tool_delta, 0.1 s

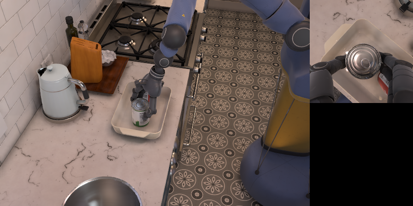R -45 993 964, -33 93 -16, -43 0 90, 65, tips 0 -42 176, 15 46 178, -15 47 178. Camera 1975, 1 70 71, 100 -1 0

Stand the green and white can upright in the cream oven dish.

R500500499500500500465t500512498i500490499m500490499
